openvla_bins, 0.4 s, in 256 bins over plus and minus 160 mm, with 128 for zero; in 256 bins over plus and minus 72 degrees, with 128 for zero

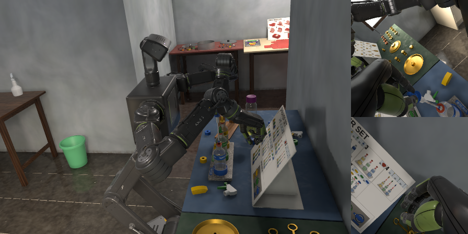R 276 84 1031, 22 89 40, 98 -21 -7, 4, tips 15 37 125, 24 56 125, 6 56 125, -10 40 66, -21 40 60. L 177 -25 1251, 10 93 36, 39 -37 85, 0, tips 15 -38 124, 16 -56 125, 6 -45 63, -10 -43 56, -22 -42 50. Base. Camera 1642, -11 -90 -41

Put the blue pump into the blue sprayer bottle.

128 128 128 128 128 128 10 128 128 128 128 128 128 128 128 128 128 128 128 128 128 128 133 164 144 128 128 128 0 128 128 128 128 128 128 128 128 128 128 128 128 128 128 128 128 128 128
